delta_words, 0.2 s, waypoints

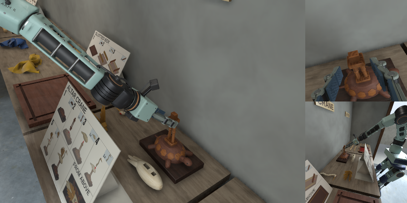R 75 488 647, 63 64 44, 57 0 -82, 62. Base. Camera 691, 3 55 84, 100 -6 0

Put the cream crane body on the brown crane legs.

R left 17 up 30 near 13 tipaway 0
